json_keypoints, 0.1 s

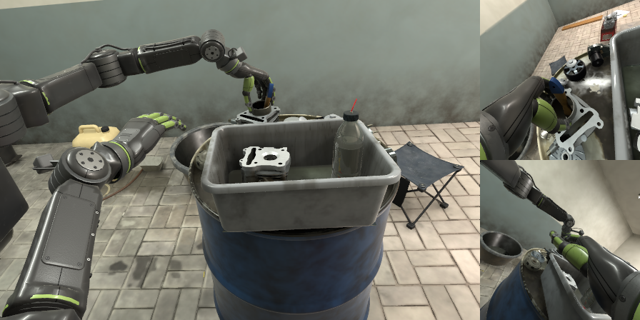R 346 233 209, 17 60 -79, 17 77 62, 14, tips 68 87 86, 29 112 119, 6 120 126, -19 113 120, -42 96 104. L 559 575 145, 13 -14 -98, -80 -60 -3, 54, tips 15 -11 125, 21 -80 126, 3 -80 126, -12 -73 122, -28 -75 109. Camera 571 -315 549, -8 83 -56, 100 5 -8
{"right": {"points": [325.8, 162.0, 303.4, 342.8, 220.5, 198.6, 348.5, 246.4, 219.4], "thumb": [68.3, 87.4, 86.5], "index": [29.5, 112.3, 118.8], "middle": [5.7, 119.9, 126.0], "ring": [-18.6, 113.0, 120.4], "little": [-42.1, 95.6, 103.6]}, "left": {"points": [543.1, 591.4, 262.6, 529.6, 553.0, 143.9, 588.6, 597.1, 145.8], "thumb": [14.7, -11.1, 124.7], "index": [20.9, -80.0, 125.7], "middle": [3.3, -79.6, 125.7], "ring": [-12.1, -73.2, 121.8], "little": [-27.7, -75.4, 109.3]}}

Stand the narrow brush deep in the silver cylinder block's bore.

{"right": {"points": [325.4, 161.6, 303.8, 342.5, 220.2, 199.1, 348.2, 246.1, 220.0], "thumb": [68.9, 87.6, 87.2], "index": [29.3, 111.3, 118.8], "middle": [5.7, 119.9, 125.9], "little": [-42.1, 96.2, 103.8]}, "left": {"points": [575.3, 591.1, 264.7, 568.1, 556.2, 146.4, 613.9, 592.9, 147.4], "thumb": [17.2, -42.1, 118.4], "index": [20.2, -61.5, 122.7], "middle": [4.7, -68.0, 123.1], "ring": [-12.1, -73.1, 121.8], "little": [-27.7, -75.3, 109.3]}}
